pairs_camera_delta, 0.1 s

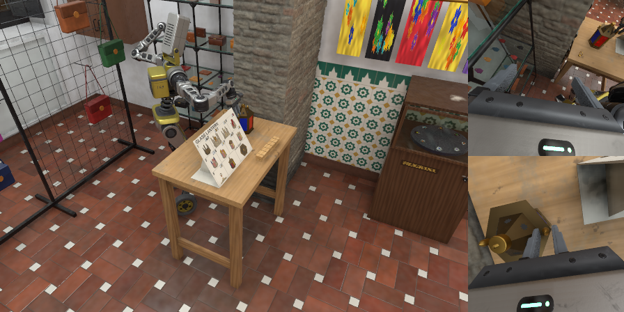R 25 -276 2182, 31 85 42, -47 52 -71, 24. L -382 -847 2536, 76 60 25, -26 64 -72, 110. Base. Camera 1223, -1 -81 -59

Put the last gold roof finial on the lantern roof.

R: position x=+1 y=+0 z=+1 rotation rx=+0.1 ry=-0.2 rz=+0.2 grip=+5 | L: position x=+0 y=+0 z=+0
